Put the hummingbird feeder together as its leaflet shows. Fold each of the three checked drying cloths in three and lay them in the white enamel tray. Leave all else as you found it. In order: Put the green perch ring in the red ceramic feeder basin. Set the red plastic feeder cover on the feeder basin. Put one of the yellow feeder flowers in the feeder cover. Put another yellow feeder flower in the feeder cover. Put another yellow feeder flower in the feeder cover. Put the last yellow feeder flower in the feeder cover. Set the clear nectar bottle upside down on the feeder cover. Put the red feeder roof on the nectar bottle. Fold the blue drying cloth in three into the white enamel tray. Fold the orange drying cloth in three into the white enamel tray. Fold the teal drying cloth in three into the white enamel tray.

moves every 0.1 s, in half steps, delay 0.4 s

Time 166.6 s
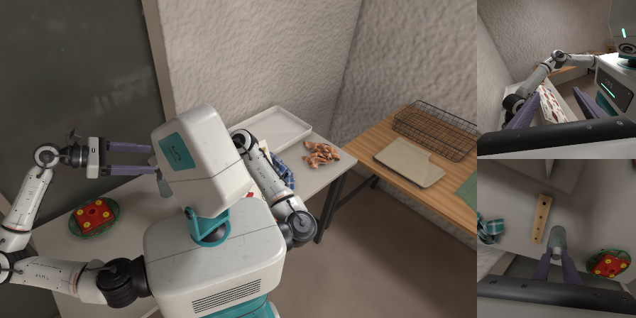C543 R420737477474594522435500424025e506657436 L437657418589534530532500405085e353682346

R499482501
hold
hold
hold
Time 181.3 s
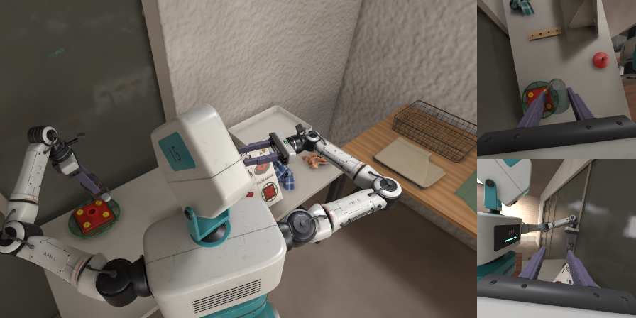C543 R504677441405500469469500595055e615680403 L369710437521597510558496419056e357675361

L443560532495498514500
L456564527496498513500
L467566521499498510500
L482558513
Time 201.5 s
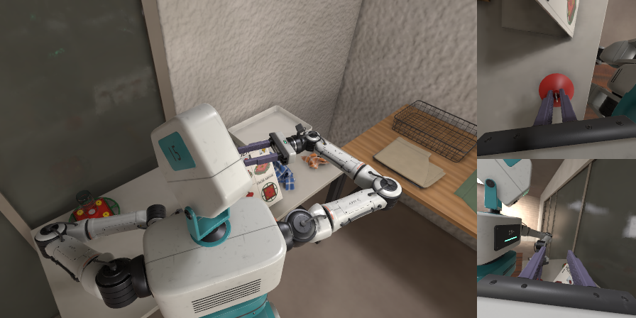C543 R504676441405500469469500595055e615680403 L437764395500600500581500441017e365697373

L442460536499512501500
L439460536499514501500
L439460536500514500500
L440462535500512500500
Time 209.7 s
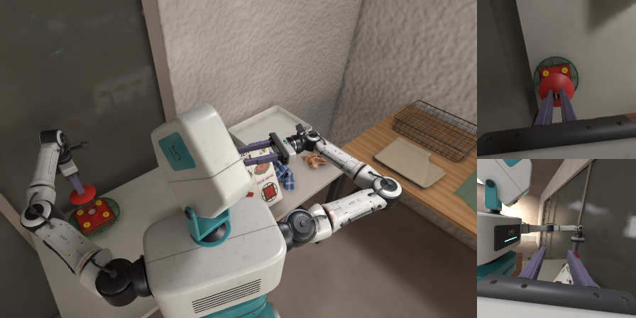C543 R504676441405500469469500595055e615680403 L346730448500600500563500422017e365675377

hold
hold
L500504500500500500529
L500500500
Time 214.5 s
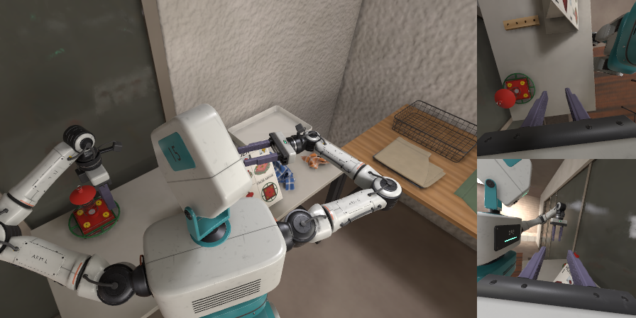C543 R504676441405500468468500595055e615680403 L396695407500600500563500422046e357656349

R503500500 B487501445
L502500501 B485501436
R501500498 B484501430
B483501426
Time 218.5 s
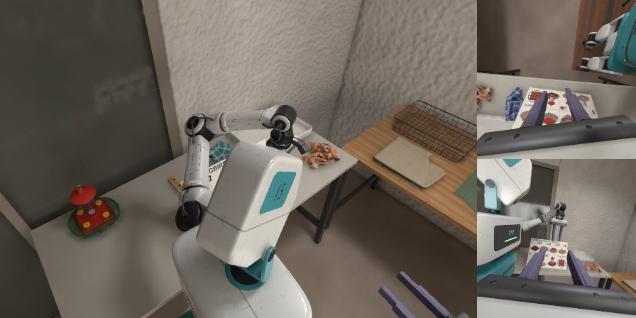C543 R594676333448500585585500552055e583680217 L536695430500600500439500421046e472656455

B552500500
B556500501
B560500501
B563500501
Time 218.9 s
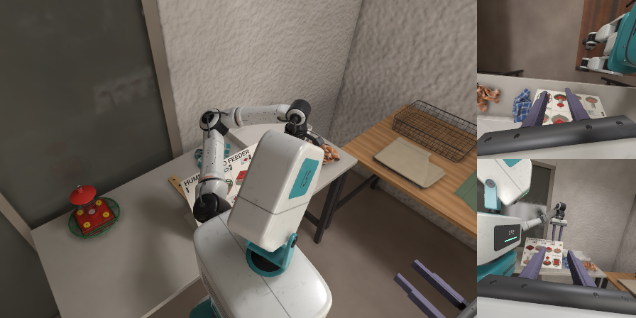C543 R607676341447500585585500553055e596680225 L549695438500600500439500421046e484656463

B566500501
B569500501
B571500501
B572500501
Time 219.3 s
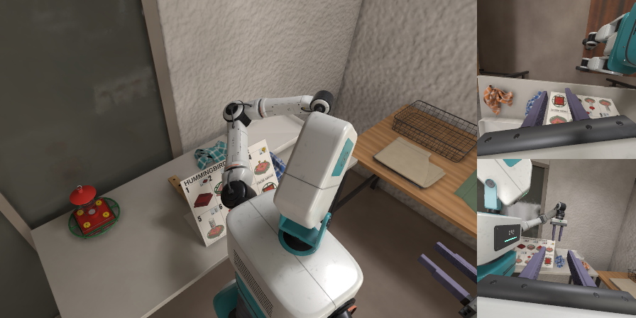C543 R628676354447500585585500553055e617680238 L570695451500600500439500421046e505656476

B572500501
B572500501
B571500501
B570500501
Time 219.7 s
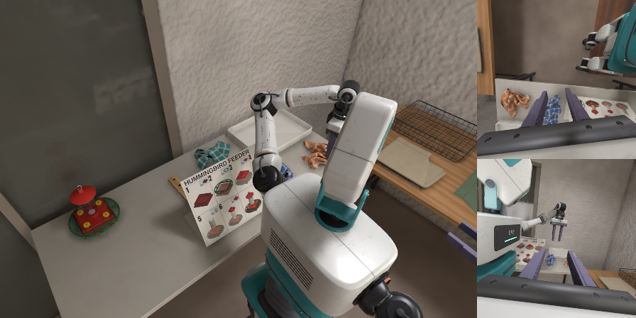C543 R653676370447500585585500553055e643680254 L595695467500600500440500420046e530656492

B568500501
B565500501
B562500501
B558500500
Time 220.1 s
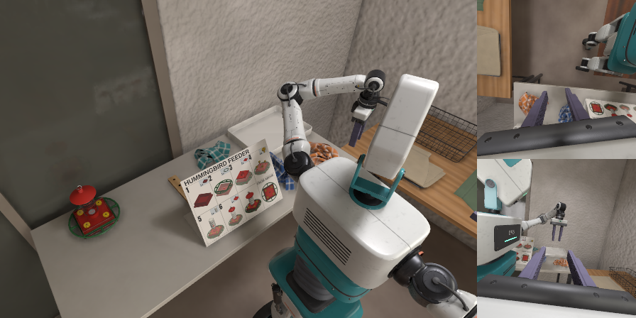C543 R680676388447500585585500553055e670680271 L621695484500600500440500420046e556656508

B554500500
B549500501
B544500501
B538500501
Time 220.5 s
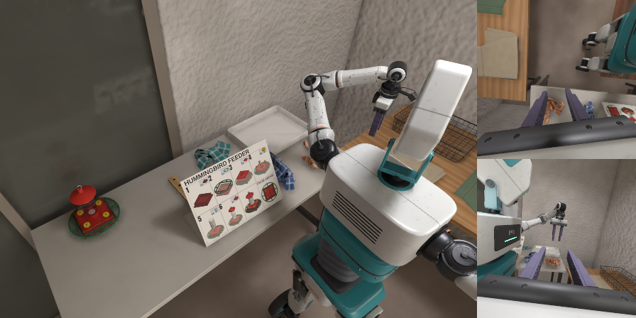C543 R704676404446500584584500554055e694680287 L645695500500600500440500420046e580656524

B532500500
B526500500
B519500500
B513500500
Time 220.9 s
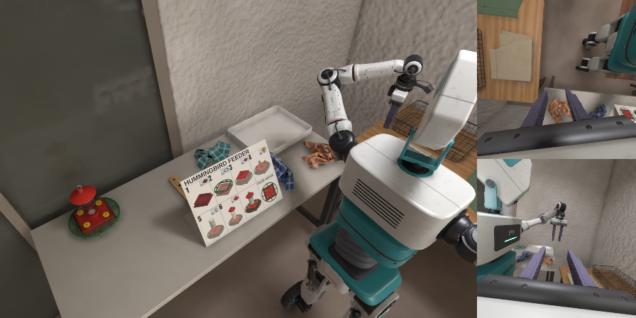C543 R723677416446500584584500554055e713680299 L664695512500600500440500420046e598656536

hold
B502500502
B501500507
B502500514
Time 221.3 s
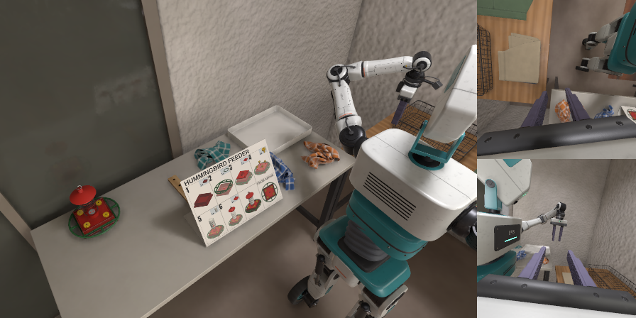C543 R733677422446500584584500554055e723680306 L674695518500600500440500420046e608656542

B503500520
R499500503 L499500503 B505500526
L498500501 B506500532
B507500539
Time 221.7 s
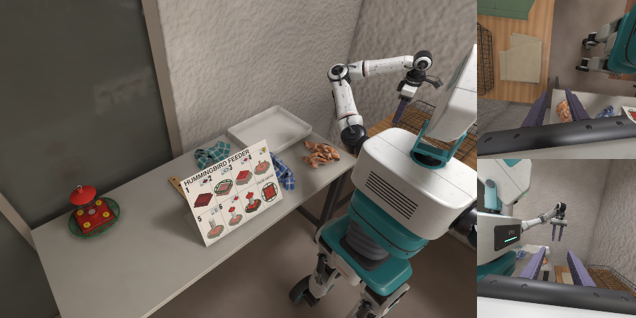C543 R734676424445500584584500555055e725680307 L674695519500600500441500419046e608656543

B507500544
L498500501 B508501549
B509501554
B510501559
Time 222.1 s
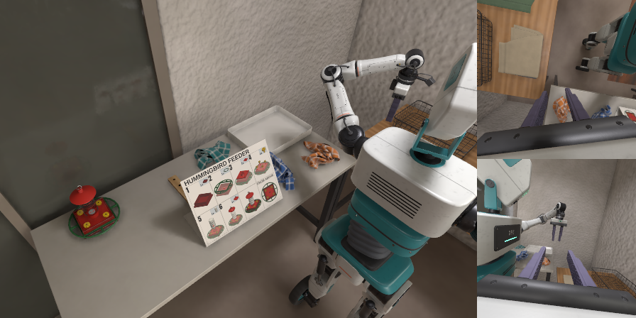C543 R734676433439500579579500561055e735680316 L667695523500600500447500415046e600656542

R501500502500498500500 B511500564
B511500568
B512501572
L498500500 B512501575
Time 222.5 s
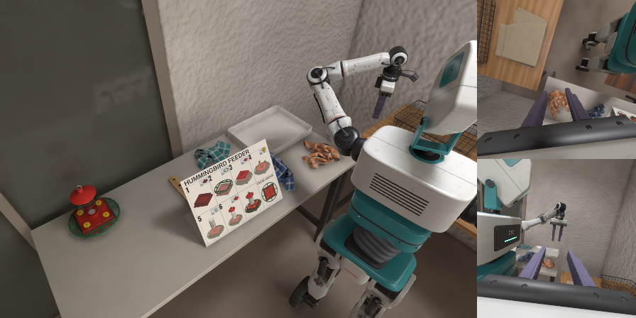C543 R732676449428500569569500572055e750680334 L653695529500600500460500408046e583656537

R498500502 B513501577
B513501579
B514501582
B514501584
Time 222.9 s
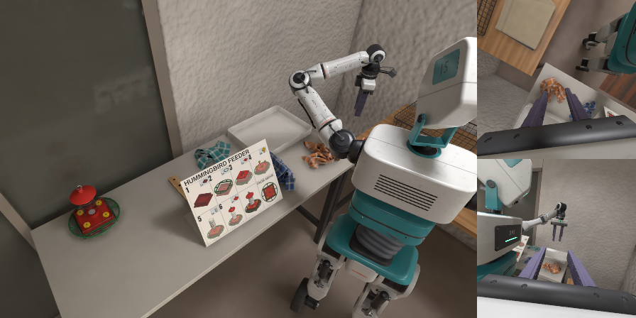C543 R727676472415500552552500585055e768679363 L632695534500600500480500402046e563656527

L498500500500498500500 B514501584
B514501584
B514501584
B513501584
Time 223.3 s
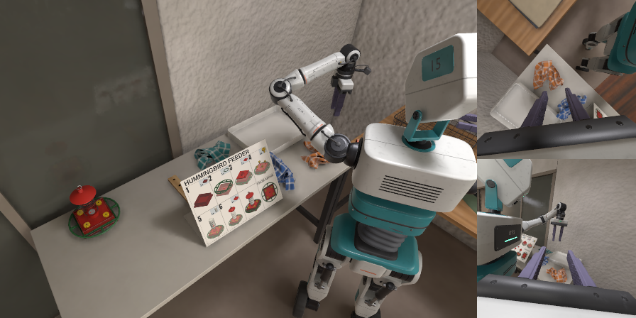C543 R714676496405500530530500595055e780679401 L607695534500600500504500400046e541657511

B513501583
B513501582
B514501580
B513501577
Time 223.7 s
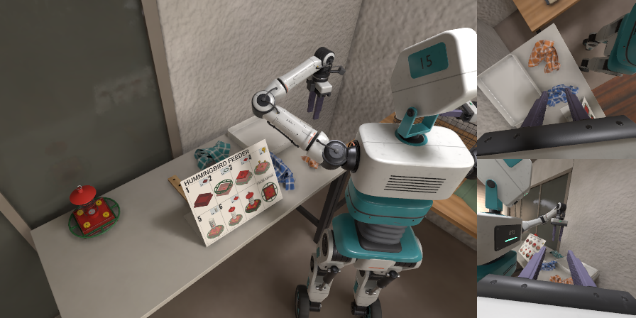C543 R694676518400500505505500600055e783679443 L581695527500600500530500405046e524657488

B512501574
B511501570
L501500499 B511501567
L501500501 B511501563
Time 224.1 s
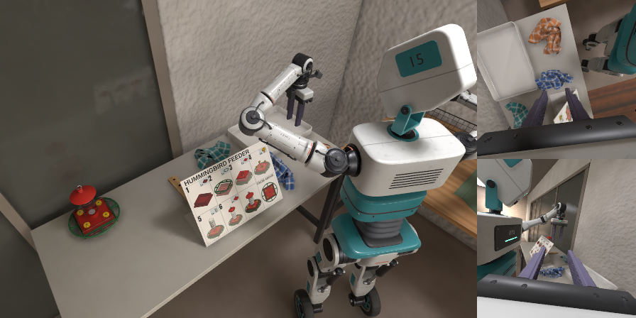C543 R670676534402500480480500598055e775679483 L559695514500600500553500415046e513657462

B510500558
B509500553
B508500548
R502500499 B507500543
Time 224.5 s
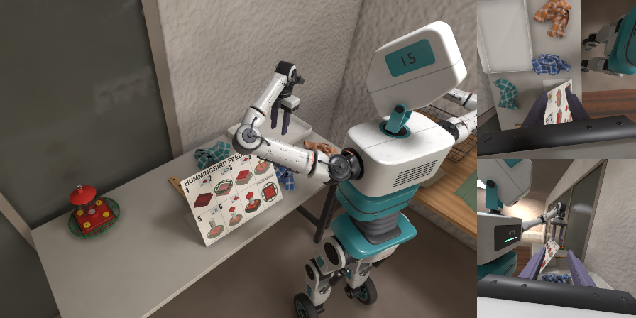C543 R647676542409500459459500591055e760679515 L543695498500600500570500429046e509657438

B506500537
L501500502 B505501531
B504501525
B503500519
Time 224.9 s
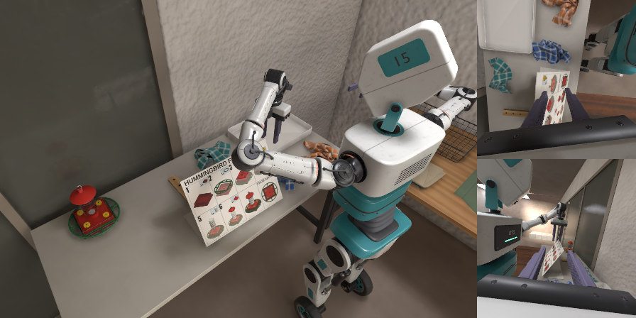C543 R629676545417500445445500583055e745679537 L533695485500600500581500441046e509657419

R503500501 L500500500500502500500 B502499512
R503500501500502500500 L503500501 B501500505
R503500501
L500500500
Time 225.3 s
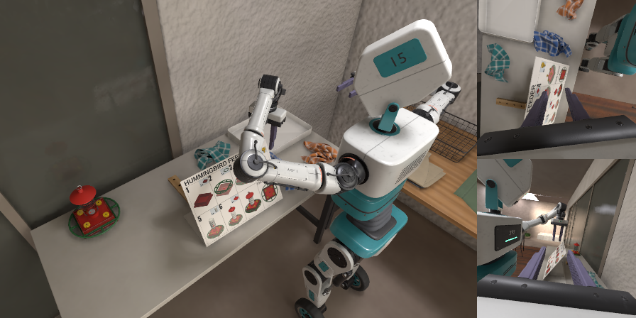C543 R617676545422500437437500578055e734679548 L528695476500600500586500449046e511656409

hold
hold
hold
hold
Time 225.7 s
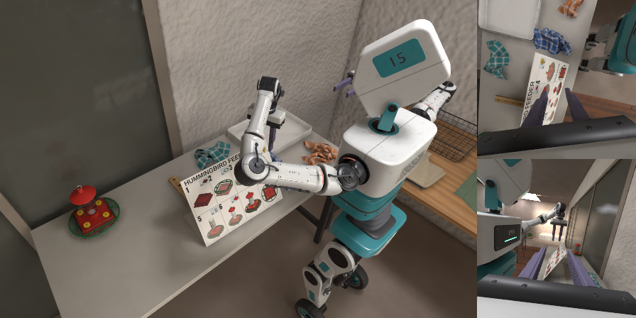C543 R615677545423500436436500577055e732680550 L527695474500600500587500451046e512657406

E496502
E476510
E447523
E422534
E415537
E431530
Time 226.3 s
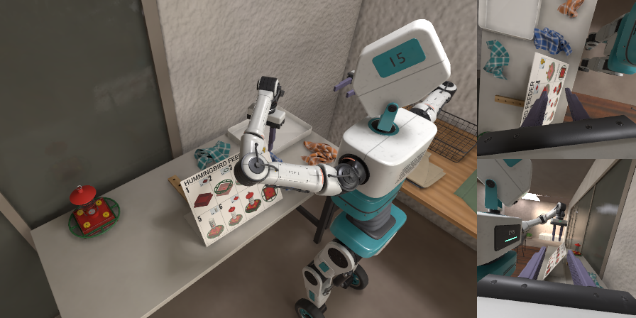C543 R615676545423500436436500577055e732680550 L527695474500600500587500451046e512656406

hold
hold
hold
hold
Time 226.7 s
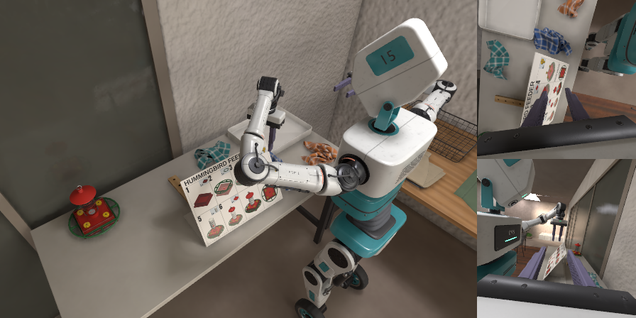C543 R615676545423500436436500577055e732680550 L527695474500600500587500451046e512656406

hold
hold
hold
L515504507500502500500e503490503
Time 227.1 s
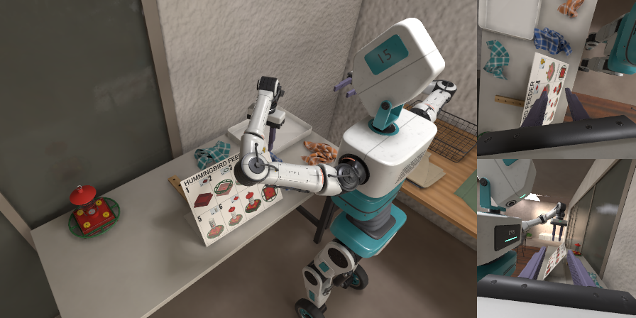C543 R615676545423500436436500577055e732680550 L527695474500600500587500451046e512656406

L530506515500506500500e505480510
L549510523500508500500e505478522
L560514528500510500500
L566516530500512500500
L568514531500512500500
L568514531500512500500
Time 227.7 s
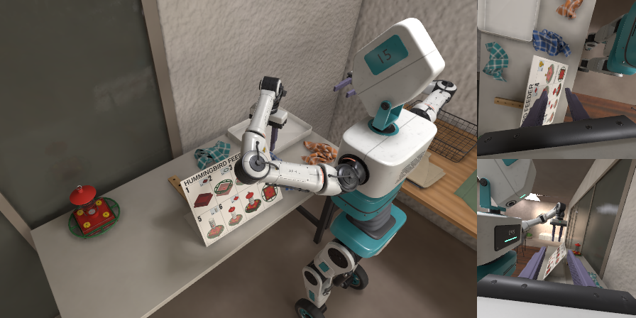C543 R615676545423500436436500577055e732680550 L530696476500600500586500449046e512654407

L565514532501510498500
L565514532501510498500e513480550
L562518529501510498500e515480550
L547536522501508498500
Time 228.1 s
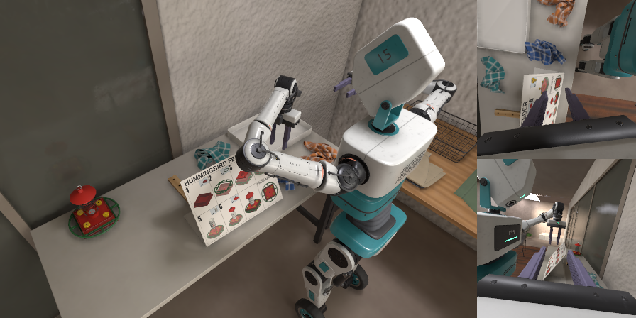C543 R615676545423500436436500577055e732680550 L544699482499600500581500442046e513650417

L529556512
L518568507
L515572507
L516572506
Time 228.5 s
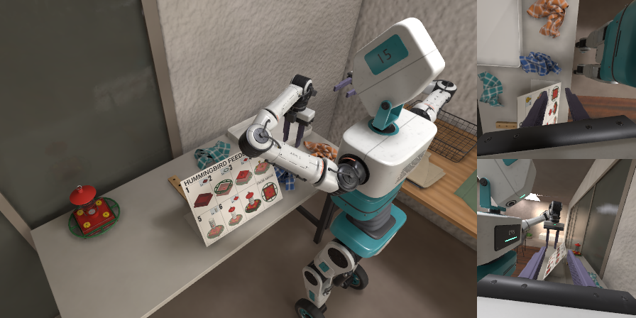C543 R615676545423500436436500577055e732680550 L558702489499600500577501436046e516646428

L516572506500500500500
L516572506
L513570506
L512556505
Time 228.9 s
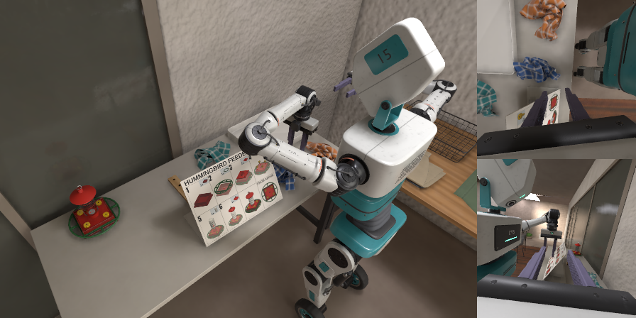C543 R615676545423500436436500577055e732680550 L564716491500600500576500435046e515651434

L509540502
L504520501
L502506501
hold
